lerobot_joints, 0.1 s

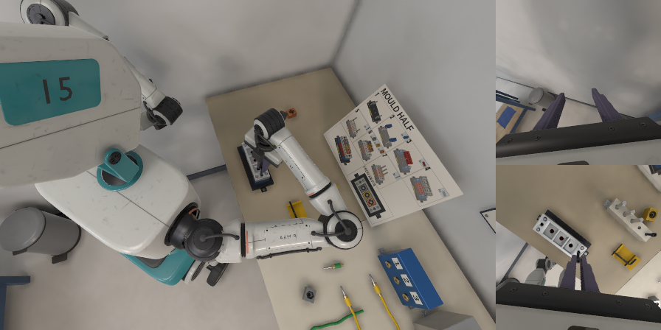R joints 92 57 -74 125 -79 104 79, 357 -227 1022, 0 0 -100, -18 -98 0, 11. L joints 142 9 -122 128 -53 95 162, 274 227 1066, 1 73 -69, 96 -21 -20, 67. Torso joints 370. Base. Camera 34 -355 1780, 36 21 -91, 52 -85 1
{"right_j1.pos": 91.9, "right_j2.pos": 56.8, "right_j3.pos": -74.1, "right_j4.pos": 124.6, "right_j5.pos": -79.1, "right_j6.pos": 104.0, "right_j7.pos": 79.4, "right_grip.pos": 8, "left_j1.pos": 142.2, "left_j2.pos": 9.1, "left_j3.pos": -122.5, "left_j4.pos": 128.2, "left_j5.pos": -53.0, "left_j6.pos": 95.4, "left_j7.pos": 161.5, "left_grip.pos": 52, "t1.pos": 369.9, "forward.pos": 0.0, "left.pos": 0.0, "turn_left.pos": 0.0}

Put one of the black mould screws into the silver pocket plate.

{"right_j1.pos": 91.6, "right_j2.pos": 57.1, "right_j3.pos": -74.2, "right_j4.pos": 124.7, "right_j5.pos": -79.4, "right_j6.pos": 103.8, "right_j7.pos": 79.2, "right_grip.pos": 0, "left_j1.pos": 142.2, "left_j2.pos": 9.1, "left_j3.pos": -122.5, "left_j4.pos": 128.2, "left_j5.pos": -53.0, "left_j6.pos": 95.4, "left_j7.pos": 161.5, "left_grip.pos": 52, "t1.pos": 369.9, "forward.pos": 0.0, "left.pos": 0.0, "turn_left.pos": 0.0}
